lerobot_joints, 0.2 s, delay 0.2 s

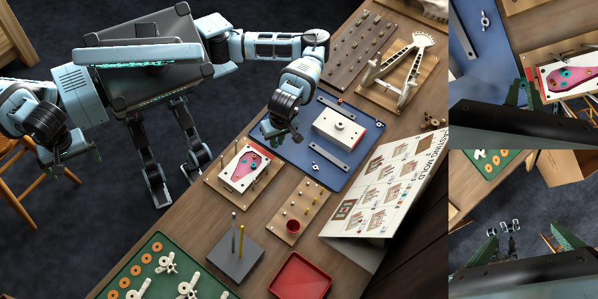R joints 29 131 36 109 138 -97 38, 380 -322 279, 0 0 -100, 0 -100 0, 110. L joints 139 56 -89 114 102 -99 52, 469 270 93, 0 1 -100, -11 -99 -1, 17. Torso joints 284. Base. Camera 1021 -187 1201, -47 22 -85, 45 89 -1
{"right_j1.pos": 29.5, "right_j2.pos": 130.9, "right_j3.pos": 35.5, "right_j4.pos": 109.4, "right_j5.pos": 137.8, "right_j6.pos": -97.1, "right_j7.pos": 38.0, "right_grip.pos": 100, "left_j1.pos": 139.1, "left_j2.pos": 56.4, "left_j3.pos": -89.4, "left_j4.pos": 114.0, "left_j5.pos": 102.5, "left_j6.pos": -98.6, "left_j7.pos": 52.3, "left_grip.pos": 15, "t1.pos": 283.7, "forward.pos": 0.0, "left.pos": 0.0, "turn_left.pos": 0.0}

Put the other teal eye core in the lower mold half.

{"right_j1.pos": 29.6, "right_j2.pos": 131.0, "right_j3.pos": 35.6, "right_j4.pos": 109.2, "right_j5.pos": 137.9, "right_j6.pos": -97.4, "right_j7.pos": 37.9, "right_grip.pos": 100, "left_j1.pos": 139.1, "left_j2.pos": 43.3, "left_j3.pos": -89.8, "left_j4.pos": 115.0, "left_j5.pos": 103.9, "left_j6.pos": -94.8, "left_j7.pos": 66.0, "left_grip.pos": 0, "t1.pos": 281.8, "forward.pos": -0.1, "left.pos": 0.1, "turn_left.pos": 0.0}
